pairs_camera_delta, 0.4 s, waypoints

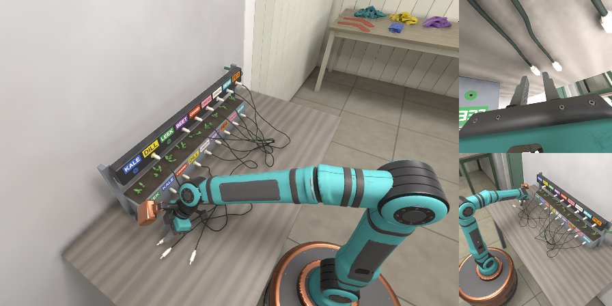R -227 290 830, -53 75 39, 44 64 -63, 29. Camera 833, -2 -69 -72

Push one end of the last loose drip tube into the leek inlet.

position x=-8 y=+19 z=+14 rotation rx=-1.9 ry=-2.8 rz=+2.7
